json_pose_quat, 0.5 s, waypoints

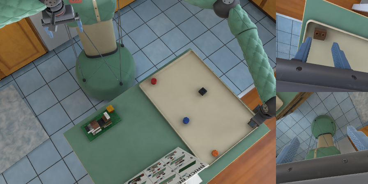R 490 -81 450, 0 0 -100, 0 -100 0, 110. L 936 691 67, -1 -1 -100, 48 -88 0, 47. Camera 1204 79 1335, -40 7 -91, 22 97 -3
{"right": {"position": [0.490, -0.081, 0.450], "rotation": [0.001, 1.000, 0.000, 0.002], "gripper": 0.110}, "left": {"position": [0.936, 0.691, 0.067], "rotation": [0.002, 0.970, 0.245, -0.003], "gripper": 0.047}}

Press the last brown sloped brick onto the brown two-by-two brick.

{"left": {"position": [0.939, 0.703, 0.050], "rotation": [0.001, 0.969, 0.248, -0.001]}}
